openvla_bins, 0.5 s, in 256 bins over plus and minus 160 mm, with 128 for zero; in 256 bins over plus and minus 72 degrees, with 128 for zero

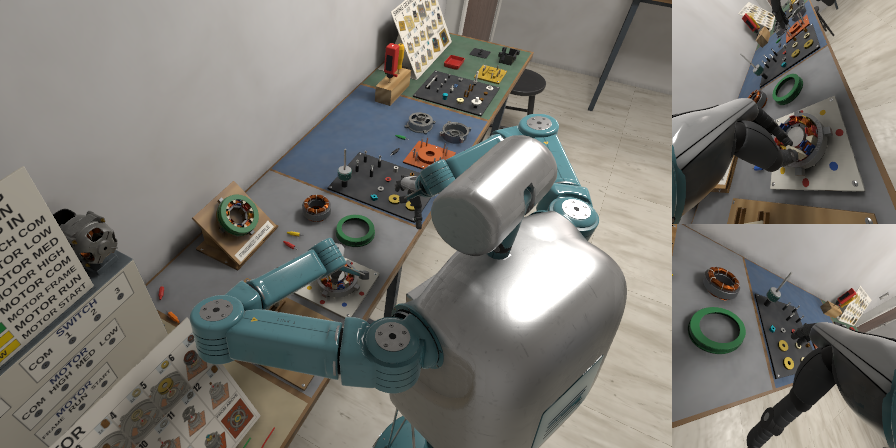R 202 -42 1356, 0 70 71, -25 -69 68, 96, tips 15 -32 111, 21 125 112, 4 125 112. L -2 134 1244, -1 70 72, -6 72 -70, 1, tips 15 -35 124, 17 -56 125, 7 -45 63. Base. Camera 1062, 0 -70 -71

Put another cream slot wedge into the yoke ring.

128 128 128 128 128 128 255 128 128 128 128 128 128 128 128 128 128 137 140 125 128 128 0 128 128 128 128 128 128 128 128 128 128 128 128
